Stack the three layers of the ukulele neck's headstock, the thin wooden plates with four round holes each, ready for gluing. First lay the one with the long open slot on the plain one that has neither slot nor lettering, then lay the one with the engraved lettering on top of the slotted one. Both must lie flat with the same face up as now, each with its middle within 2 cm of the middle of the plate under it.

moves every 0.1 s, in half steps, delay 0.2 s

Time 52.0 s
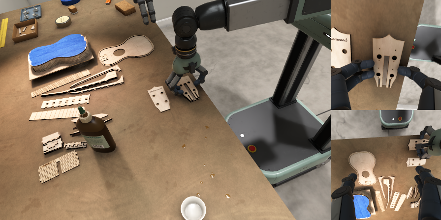C551 R473579421500600500536500407126t500425646i512574647m488574647e496525430 L505634383500600500592500540045t500532630i512470631m488470630e529570385

L497466499t500501503i500494505m500494505
L492460496t500501501
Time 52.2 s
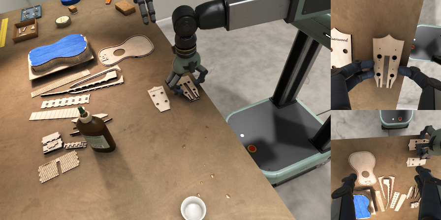C551 R473579421500600500536500407126t500425646i512574647m488574647e496525430 L505633383500600500592500540046t500533630i512470631m488470630e529569385

L479458492t500501499i500498502
L465460488
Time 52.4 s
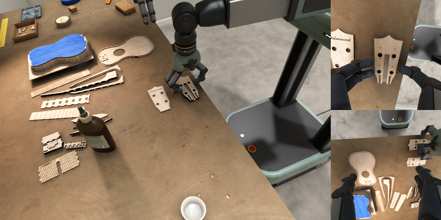C551 R473579421500600500536500407126t500425646i512574647m488574647e496525430 L504630383500600500592500540052t500535634i512465634m488466634e529566385

L451472484500502500500
L443484481t500501500
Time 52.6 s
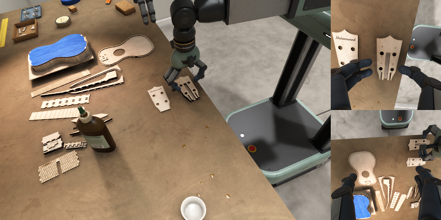C551 R473579421500600500536500407126t500425646i512574647m488574647e496525430 L503626382500600500592500540054t500535634i512464636m488464635e527563384

L438496478500504500500t500501501
L436502479500504500500
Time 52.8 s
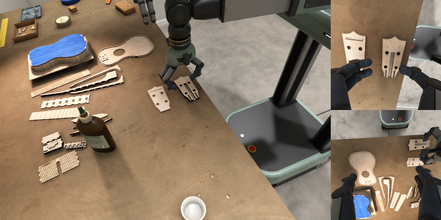C551 R473579421500600500536500407126t500425646i512574647m488574647e496525430 L500624381500600500592500540055t500536633i512464636m488464635e525562383

L436506479500506500500
L437510481
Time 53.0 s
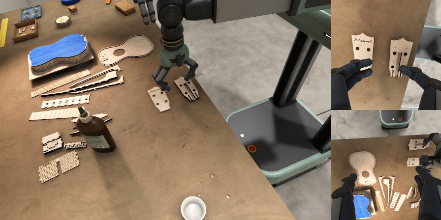C551 R473579421500600500536500407126t500425646i512574647m488574647e496525430 L495624380500600500592500539055t500536634i512464636m488464635e520562382

L446518482
L455524485
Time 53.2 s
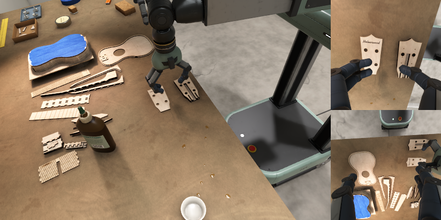C551 R473579421500600500536500407126t500425646i512574647m488574647e496525430 L489624378501600500592499538056t500537634i512464636m488464635e514562380

L472526490
L485522494
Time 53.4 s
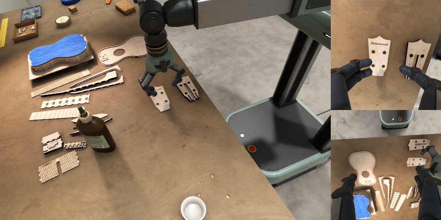C551 R473579421500600500536500407126t500425646i512574647m488574647e496525430 L484625376501600500593499537056t500537635i512464636m488464635e509563379

L495514497
hold
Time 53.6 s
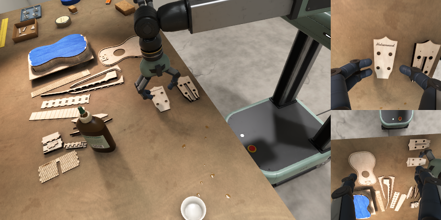C551 R473579421500600500536500407126t500425646i512574647m488574647e496525430 L481628375501600500593499537056t500537635i512464636m488464635e506565378

hold
hold
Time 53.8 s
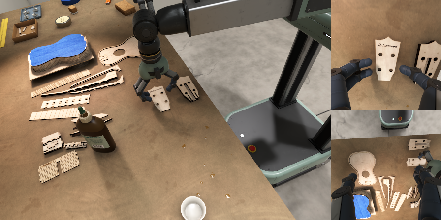C551 R473579421500600500536500407126t500425646i512574647m488574647e496525430 L481629375501600500593499537056t500537635i512464636m488464635e505567378

hold
L503502501
L503506501501502502500
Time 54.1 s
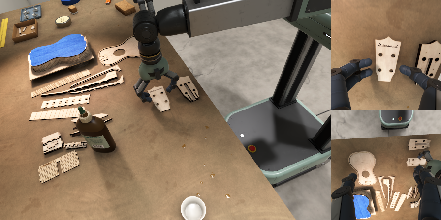C551 R473579421500600500536500407126t500425646i512574647m488574647e496525430 L480630375500600500593500537056t500537635i512464636m488464635e505567378

L503510501
L500510500
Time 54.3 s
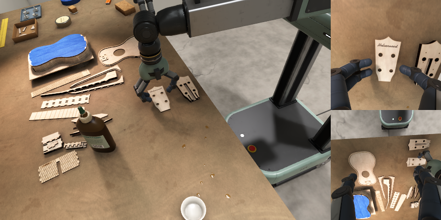C551 R473579421500600500536500407126t500425646i512574647m488574647e496525430 L481630375500600500593500537056t500537635i512464636m488464635e505568378

L500510500
L500510500
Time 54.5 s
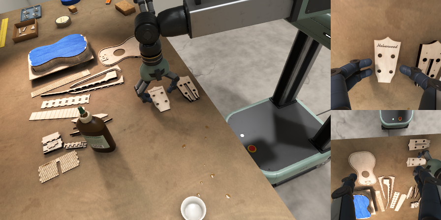C551 R473579421500600500536500407126t500425646i512574647m488574647e496525430 L481631375500600500593500536056t500537635i512464636m488464635e506568378

L500510500
L500512500
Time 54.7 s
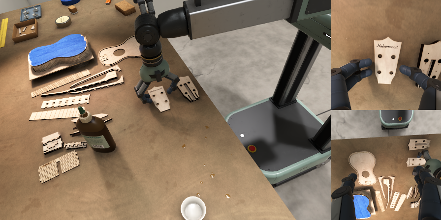C551 R473579421500600500536500407126t500425646i512574647m488574647e496525430 L481632375500600500593500536056t500537635i512464636m488464635e506569378

L500512500
L502512499
